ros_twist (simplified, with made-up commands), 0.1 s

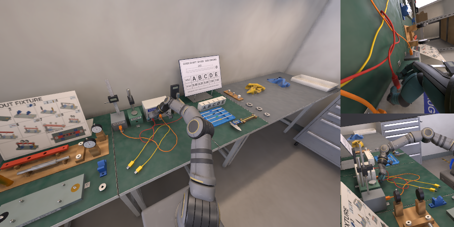R 647 -24 30, 50 0 -86, -1 100 0, 11, tips 15 22 91, 14 57 92, 5 36 62. Base. Camera 18 122 594, 71 -33 -63, -42 -91 0

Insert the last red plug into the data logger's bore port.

twist: {linear: {x: -0.023, y: 0.002, z: -0.005}, angular: {x: 0.00, y: 0.00, z: 0.00}}
gripper: {position: 0.011}
thumb: {thumb_x: 0.000, thumb_y: 0.000, thumb_z: 0.000}
index: {index_x: 0.000, index_y: 0.000, index_z: 0.000}
middle: {middle_x: 0.000, middle_y: 0.000, middle_z: 0.000}
cmd_vel: {linear: {x: 0.000, y: 0.000}, angular: {z: 0.00}}
